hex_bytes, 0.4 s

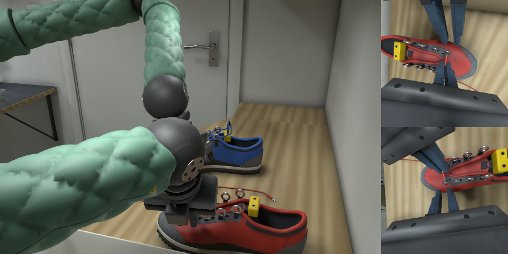R -11 377 482, 7 88 47, 99 0 -16, 14. L 5 382 544, 26 92 -31, -91 34 25, 4. Base. Camera 467, 0 38 92, 100 1 0

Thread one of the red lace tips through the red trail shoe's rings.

8068408B0800800800DE789680286E7F6851805FFF800800800
